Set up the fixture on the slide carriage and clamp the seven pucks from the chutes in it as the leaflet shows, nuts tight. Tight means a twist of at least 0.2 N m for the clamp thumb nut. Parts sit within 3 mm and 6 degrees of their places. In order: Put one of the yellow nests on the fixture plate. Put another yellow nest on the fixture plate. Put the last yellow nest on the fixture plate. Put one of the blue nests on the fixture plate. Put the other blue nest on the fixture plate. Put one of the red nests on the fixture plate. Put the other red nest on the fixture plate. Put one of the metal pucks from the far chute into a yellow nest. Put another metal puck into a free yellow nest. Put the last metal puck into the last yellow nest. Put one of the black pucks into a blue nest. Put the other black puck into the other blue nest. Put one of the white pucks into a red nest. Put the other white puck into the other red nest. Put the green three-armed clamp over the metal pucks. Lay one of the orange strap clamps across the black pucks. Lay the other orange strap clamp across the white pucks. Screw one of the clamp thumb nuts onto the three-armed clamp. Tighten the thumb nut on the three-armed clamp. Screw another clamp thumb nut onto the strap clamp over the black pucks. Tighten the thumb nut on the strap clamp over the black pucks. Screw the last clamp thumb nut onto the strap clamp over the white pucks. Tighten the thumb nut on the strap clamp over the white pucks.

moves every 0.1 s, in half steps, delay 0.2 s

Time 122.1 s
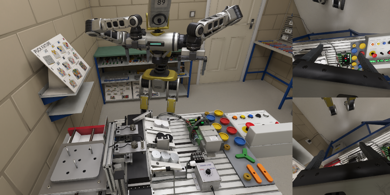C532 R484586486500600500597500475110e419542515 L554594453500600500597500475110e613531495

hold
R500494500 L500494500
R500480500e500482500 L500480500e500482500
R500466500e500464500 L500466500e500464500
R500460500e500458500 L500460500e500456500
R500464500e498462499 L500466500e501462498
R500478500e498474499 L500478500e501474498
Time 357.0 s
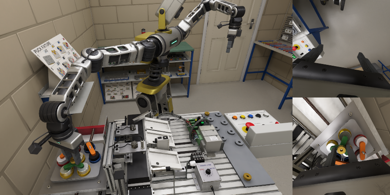C532 R428627348500600500404500529032e440558417 L631584520500600500552500585110e609521588

R500500500500384500500
R500500500500384500500
R500500500500386500500e497510501
R500500500500386500500
R500500500500384500500
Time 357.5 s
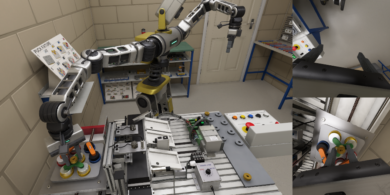C532 R428627348500600500430500428032e440559418 L631584520500600500552500585110e609521588

R500500500500384500500
R500500500500384500500e498506504
R500500500500386500500
R500500500500386500500
R500500500500384500500e499508497
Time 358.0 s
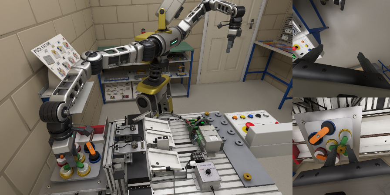C532 R428627348500600500531500405032e439561418 L631584520500600500552500585110e609521588

R500500500500392500483
R499500502500434500500
R500500500500476500500
hold
hold
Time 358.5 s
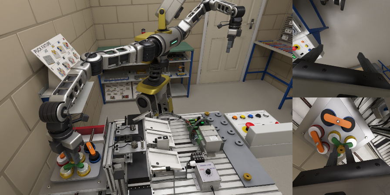C532 R428627348500600500591500460023e439562419 L631584520500600500552500585110e609521588

R500500500500500500490
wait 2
R500500500500550500500
R500500500500598500500
R500500500500614500500e500500496
R500500500500614500500
R500500500500616500500
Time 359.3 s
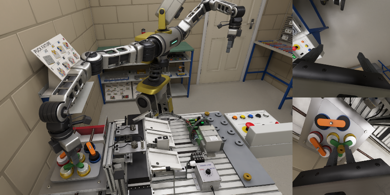C532 R428627348500600500572500430023e439561418 L631584520500600500552500585110e609521588

R500500500500616500500
R501500498500614500500e502500496
R501500498500614500500
R501500498500616500500
R501500498500616500500
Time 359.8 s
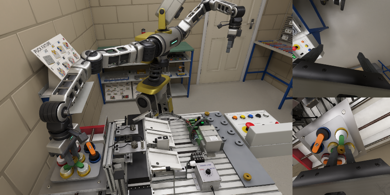C532 R428627348500600500482500402023e439560418 L631584520500600500552500585110e609521588

R501500498500616500500e502500496
R501500498500616500500
R501500498500616500500
R501500498500616500500
R501500498498614499500
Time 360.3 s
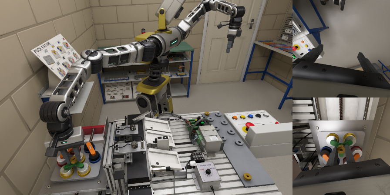C532 R428627348500600500402500481023e439559418 L631584520500600500552500585110e609521588

R499500497498614499500e499500502
R499500497500616500500
R499500497500616500500
R499500497500616500500
R499500497500616500500
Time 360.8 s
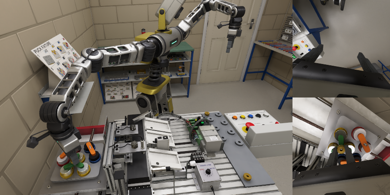C532 R428627348500600500438500578023e440558417 L631584520500600500552500585110e609521588

R498500499500616500500e501496503
R498500499500616500500
R498500499500616500500
R498500499500614500500
R500500500500614500500e502494501
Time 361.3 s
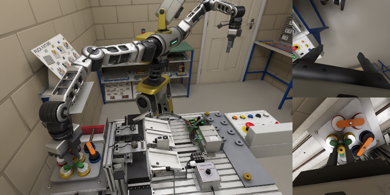C532 R428627348500600500541500591023e441556417 L631584520500600500552500585110e609521588

R500500500500608500510
R500500500500568500509
R500500500500524500500
hold
R500500500500492500500
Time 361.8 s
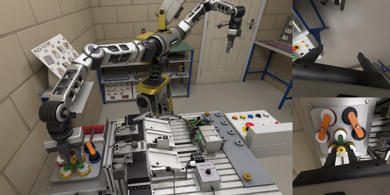C532 R428627348500600500598500521032e442554416 L631584520500600500552500585110e609521588

R500500500500450500500
R500500500500408500500
R500500500500388500500e494512504
R500500500500384500500
R500500500500384500500
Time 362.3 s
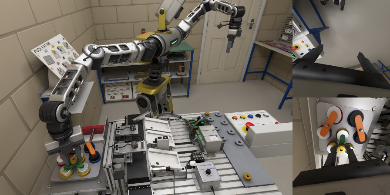C532 R428627348500600500585500553032e442554416 L631584520500600500552500585110e609521588

R499502502500386500500
R500500500500386500500e496512505
R500500500500384500500
R500500500500384500500
R500500500500386500500
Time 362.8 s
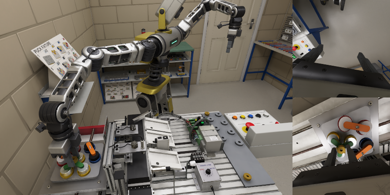C532 R428627348500600500493500600032e441557417 L631584520500600500552500585110e609521588

R500500500498386499500
R500500500498384499500e495510502
R500500500500384500500
R500500500500384500500
R500500500500384500500
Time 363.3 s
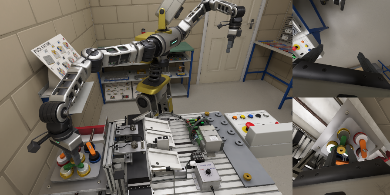C532 R428627348500600500408500540032e440558418 L631584520500600500552500585110e609521588

R500500500500386500500e498506504
R500500500498386499500
R500500500500384500500
R500500500500384500500e498508504
R501500498500384500500
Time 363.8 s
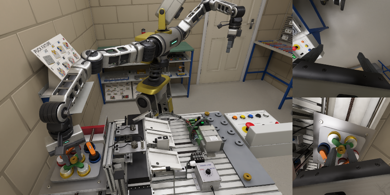C532 R428627348500600500422500437032e439560418 L631584520500600500552500585110e609521588

R498500499500386500500
R500500500500386500500
R500500500500384500500e498506504
R500500500500384500500
R500500500500386500500
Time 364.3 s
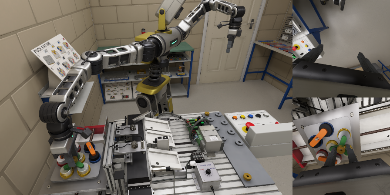C532 R428627348500600500520500402032e439561418 L631584520500600500552500585110e609521588

R500500500500392500483
R500500500500432500500
hold
hold
R500500500500500500500
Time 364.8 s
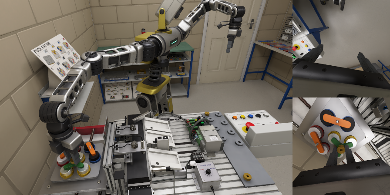C532 R428627348500600500591500459023e439562418 L631584520500600500552500585110e609521588

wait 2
R500500500500548500500e498506504
R500500500500598500500
R500500500500614500500
R500500500500614500500
R500500500500616500500e501496498
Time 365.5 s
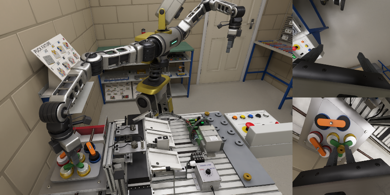C532 R428627348500600500572500430023e439562418 L631584520500600500552500585110e609521588

R500500500500616500500
R501500498500616500500
R501500498500616500500e501500498
R501500498500614500500
R501500498500614500500
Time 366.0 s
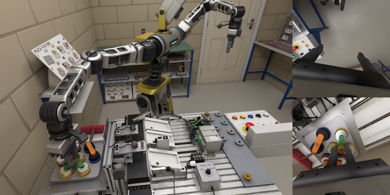C532 R428627348500600500482500402023e439560418 L631584520500600500552500585110e609521588

R501500498500616500500
R501500498500616500500e502500496
R501500498500616500500
R501500498500616500500
R501500498500614500500
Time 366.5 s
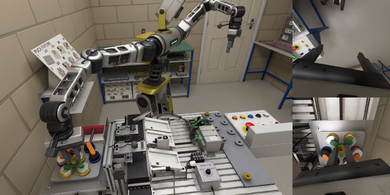C532 R428627348500600500402500481023e439559418 L631584520500600500552500585110e609521588

R501500498500614500500
R499500497500616500500e503498499
R499500497500616500500
R499500497500616500500
R498500499500616500500
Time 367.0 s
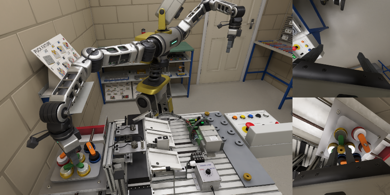C532 R428628348500600500438500578023e440558417 L631584520500600500552500585110e609521588

R498500499500616500500e501498498
R498500499500616500500
R498500499500616500500
R500500500500614500500
R500500500500614500500e503492499
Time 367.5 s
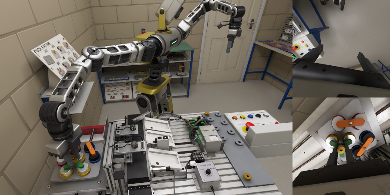C532 R428628348500600500541500591023e441556417 L631584520500600500552500585110e609521588

R500500500500608500510
R500500500500568500509
R500500500500524500500
hold
R500500500500492500500
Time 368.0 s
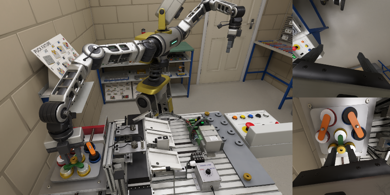C532 R428628348500600500598500521032e442554416 L631584520500600500552500585110e609521588

R500500500500450500500
R500500500500408500500e495512502
R500500500500388500500
R500500500500384500500
R500500500499384502500
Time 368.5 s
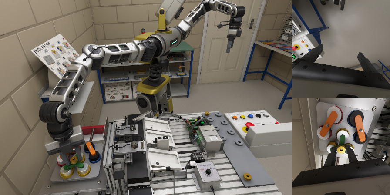C532 R428628348500600500585500553032e441555416 L631584520500600500552500585110e609521588

R500500500500386500500e496512505
R500500500500386500500
R500502500500384500500
R500500500500384500500
R500500500500384500500
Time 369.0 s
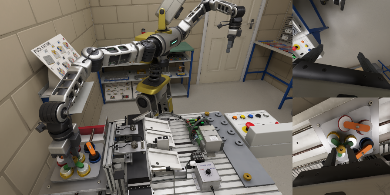C532 R428627348500600500504500600032e440557417 L631584520500600500552500585110e609521588

R500500500500384500500e496510503
R500500500500386500500
R500500500500386500500
R500500500500384500500
R500500500498384499500e495508506
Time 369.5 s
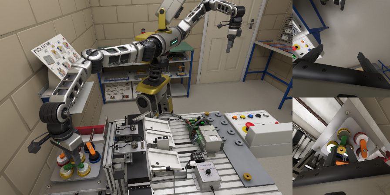C532 R428628348500600500408500539032e440559417 L631584520500600500552500585110e609521588

R500500500498386499500
R497500501500386500500
R500500500500384500500
R500500500500384500500e498506504
R500500500500384500500
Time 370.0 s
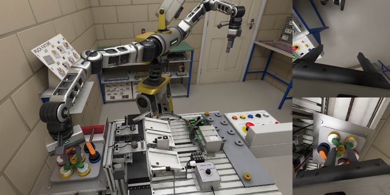C532 R428628348500600500416500446032e439560418 L631584520500600500552500585110e609521588

R500500500500386500500
R500500500500386500500e499506502
R500500500500384500500
R500500500500384500500
R500500500500384500500e500504500
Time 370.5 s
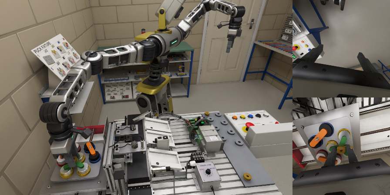C532 R428628348500600500520500402032e439561418 L631584520500600500552500585110e609521588

R500500500500392500479
R500500500500434500500
hold
R500500500500496500500
hold
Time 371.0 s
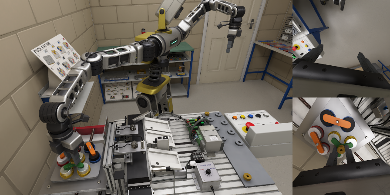C532 R428628348500600500590500456024e439562418 L631584520500600500552500585110e609521588

hold
R500500500500548500500
R500500500500594500500e499502497
R500500500500610500500
R500500500500610500500
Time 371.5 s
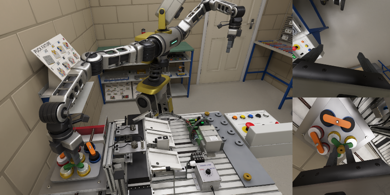C532 R428628348500600500585500448024e439562418 L631584520500600500552500585110e609521588

R500500500500610500500
R500500500500612500500e499502497
R500500500500612500500
R500500500500612500500
R500500500500612500500
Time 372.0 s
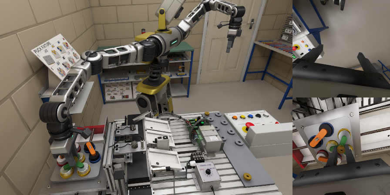C532 R428628348500600500498500400024e439561418 L631584520500600500552500585110e609521588

R501500498500610500500
R501500498500610500500e502500496
R501500498500612500500
R500500500500612500500
R500500500500610500500
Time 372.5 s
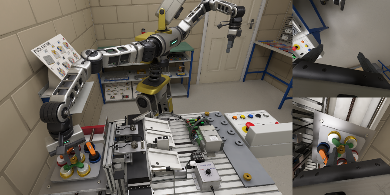C532 R428628348500600500412500452024e439560418 L631584520500600500552500585110e609521588

R500500500500610500500e501498498
R501500498500612500500
R501500498500612500500
R500500500500608500500
R500500500500588500500
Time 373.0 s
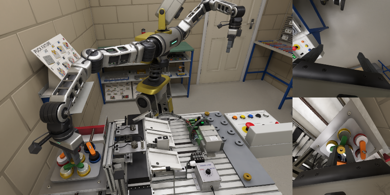C532 R428628348500600500410500543024e440558418 L631584520500600500552500585110e609521588

R500500500500568500500e499502502
R500500500500560500500
R500500500500560500500
R500500500500558500500
R501500498500558500500
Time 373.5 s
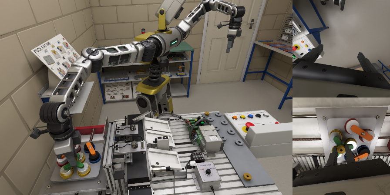C532 R428628348500600500477500597024e440557417 L631584520500600500552500585110e609521588

R500500500500558500500
R500500500500556500500
R500500500500536500500
hold
hold
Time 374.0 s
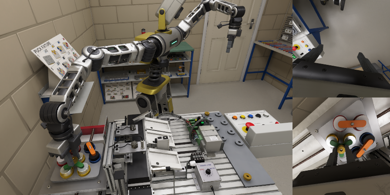C532 R428628348500600500529500596024e441556417 L631584520500600500552500585110e609521588

R500500500500502500510
hold
hold
hold
hold
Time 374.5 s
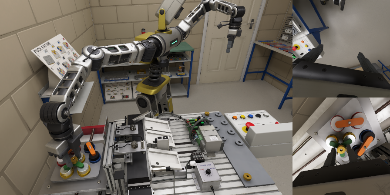C532 R428628348500600500535500594034e441556417 L631584520500600500552500585110e609521588

hold
R500488500
R500472500
R500448500e494490508
R500424500
R504408502500498500500
R514402509500494500500
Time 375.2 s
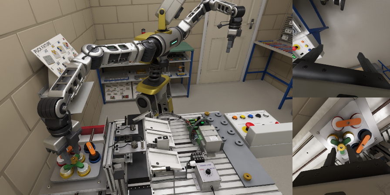C532 R428621348500600500535500594034e440554418 L631584520500600500552500585110e609521588

R540416524501480498500
R566438538501466498500
R584456547500458500500e477474542
R593468547500454500500e481484540
R598482545501454498500e488490525
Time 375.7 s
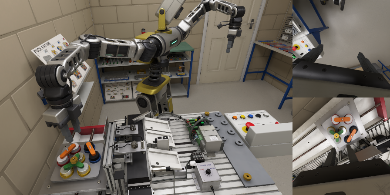C532 R436599352500600500521500598034e438544425 L631584520500600500552500585110e609521588

R603492541501454498500e495494511
R605498535501452498500e501500498
R607504532501452498500e506504487
R608508530503454499500e511508477
R609510528501454498500e516512468
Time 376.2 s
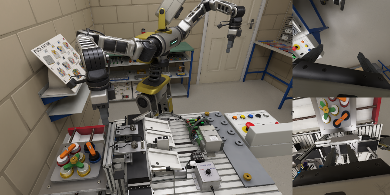C532 R463594364500600499478501598034e435542431 L631584520500600500552500585110e609521588

R607512527501454498500e521516461
R605514526500454500500e526520455
R604518524500454500500
R605520522501454498500
R603520525501454498500
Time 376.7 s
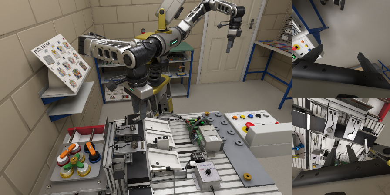C532 R492597372500600500439500579034e440545421 L631584520500600500552500585110e609521588

R603520530500454500500
R602520534500454500500
R599518539501454498500
R595518546501452498500
R595518552500452500500
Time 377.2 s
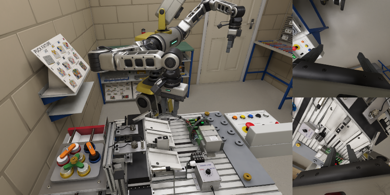C532 R518601378499600500413500549034e454557405 L631584520500600500552500585110e609521588

R591516560500452500500
R587516564500452500500e590552475
R581516568500452500500e587534482
R578514573501452498500e582514486
R573514580501454498500e580496490
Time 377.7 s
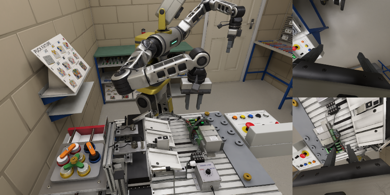C532 R543606392500600500400500505034e477574394 L631584520500600500552500585110e609521588

R568514584500454500500e577490493
R565514587500454500500e583490498
R563516586501456498500e585486503
R560528582501458498500e582500511
R555544575501460498500
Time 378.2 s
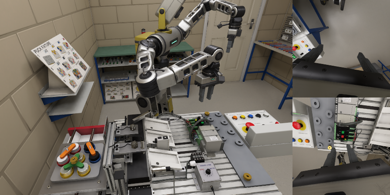C532 R565610416500600500410499457034e501575392 L631584520500600500552500585110e609521587

R540570559500470500500
R527588540500480500500
R514592518
R505584504501498498500
R500560500
